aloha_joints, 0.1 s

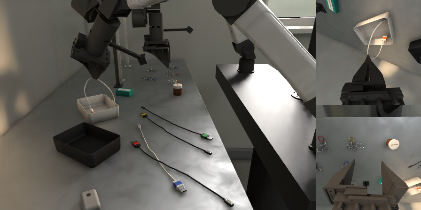R joints 4 25 89 67 88 7, 391 -265 109, -2 2 -100, 5 100 2, 75. L joints 22 46 57 36 86 42, 598 43 137, 58 -30 -76, -17 87 -46, 0. Camera 368 718 335, 7 -92 -39, -100 -6 -2
[0.378, 0.808, 0.998, 0.632, 1.509, 0.726, 0.00, 0.075, 0.442, 1.554, 1.164, 1.545, 0.120, 1.00]

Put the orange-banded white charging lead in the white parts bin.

[0.398, 0.922, 0.851, 0.657, 1.509, 0.726, 0.00, 0.075, 0.442, 1.554, 1.164, 1.545, 0.120, 1.00]
